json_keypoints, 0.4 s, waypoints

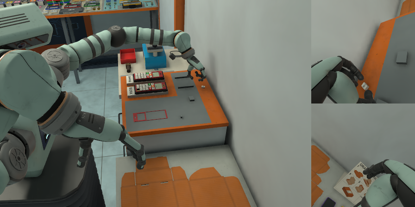R 364 -375 1307, 0 0 -100, 100 0 0, 81, tips 13 -10 103, 18 89 104, 3 90 105. L 635 406 964, -4 -6 -100, -85 52 1, 14, tips 15 -21 91, 14 -58 92, 6 -37 62. Base. Camera 447 -695 1666, 0 80 -60, 100 -2 -4
{"right": {"points": [363.6, -374.0, 1427.2, 313.8, -374.7, 1307.0, 414.4, -374.5, 1307.4], "thumb": [12.6, -10.3, 103.3], "index": [17.8, 89.0, 104.3], "middle": [3.4, 89.6, 105.3]}, "left": {"points": [640.1, 412.5, 1084.0, 620.4, 414.6, 964.4, 649.6, 396.8, 964.2], "thumb": [14.6, -20.6, 91.0], "index": [14.5, -58.1, 91.7], "middle": [5.6, -36.6, 61.8]}, "base": [0.0, 0.0, 0.000]}

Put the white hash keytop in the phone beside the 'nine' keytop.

{"right": {"points": [363.5, -374.2, 1427.2, 313.5, -374.8, 1307.1, 414.1, -374.5, 1307.4]}, "left": {"points": [676.9, 413.5, 1060.2, 658.5, 412.5, 940.3, 691.4, 403.2, 940.3], "thumb": [14.7, -20.7, 91.0], "index": [14.6, -58.2, 91.6], "middle": [5.6, -36.6, 61.9]}, "base": [0.0, -0.2, 0.000]}
